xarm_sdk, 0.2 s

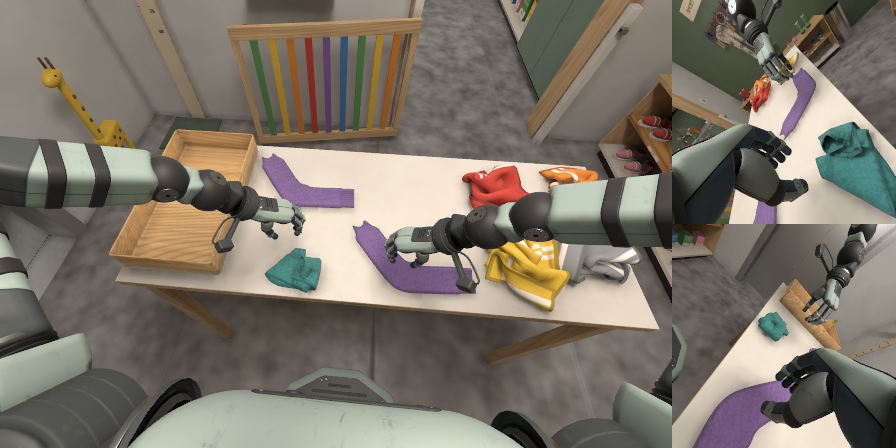R 403 -112 106, 0 1 -100, 27 96 1, 29, tips 13 19 105, 18 60 106, 3 61 105, -10 61 102. L 444 146 113, 2 -5 -100, -34 94 -5, 34, tips 12 -16 105, 18 -63 105, 3 -63 105, -11 -63 102. Base. Head 5 58. Camera 123 6 687, 52 5 -85, 9 -100 0
right.set_servo_cartesian([402.7, -112.3, 105.9, 179.6, -0.3, 164.2])
right.set_gripper_position(309)
right.move_thumb(12.7, 18.6, 104.8)
right.move_index(17.5, 60.4, 105.6)
right.move_middle(3.3, 60.7, 105.1)
right.move_ring(-10.4, 61.2, 102.1)
left.set_servo_cartesian([443.7, 146.2, 113.1, -177.0, 0.3, -160.3])
left.set_gripper_position(361)
left.move_thumb(12.3, -16.2, 104.6)
left.move_index(17.6, -63.0, 105.2)
left.move_middle(3.2, -63.1, 105.3)
left.move_ring(-10.7, -63.3, 102.4)
base.move(0.0, 0.0, 0.0)
head.move(5.1, 58.1)

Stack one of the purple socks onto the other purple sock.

right.set_servo_cartesian([403.1, -150.2, 102.3, 179.6, -0.4, 168.2])
right.set_gripper_position(312)
right.move_thumb(12.8, 18.3, 104.8)
right.move_index(17.5, 60.5, 105.5)
right.move_middle(3.3, 60.8, 105.1)
right.move_ring(-10.4, 61.3, 102.0)
left.set_servo_cartesian([455.1, 98.4, 108.4, -177.4, 0.4, -155.8])
left.set_gripper_position(392)
left.move_thumb(12.4, -14.3, 104.6)
left.move_index(17.6, -64.4, 105.2)
left.move_middle(3.2, -64.5, 105.2)
left.move_ring(-10.7, -64.8, 102.3)
base.move(-0.2, 0.2, 0.0)
